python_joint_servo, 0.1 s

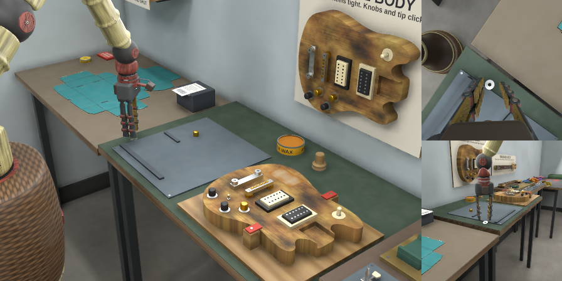R joints -36 54 -8 105 2 29 -105, 530 366 865, -1 2 -100, 66 75 1, 40. Torso joints 293. Base. Camera 60 -1233 1695, 38 79 -47, 90 -44 -2
arm.servo_j([-0.624, 0.938, -0.147, 1.828, 0.034, 0.513, -1.826])
arm.gripper.move(0.040)
torso.move(0.293)
base.move(0.000, 0.000, 0.000)

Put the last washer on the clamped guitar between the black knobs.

arm.servo_j([-0.629, 0.933, -0.134, 1.817, 0.016, 0.517, -1.395])
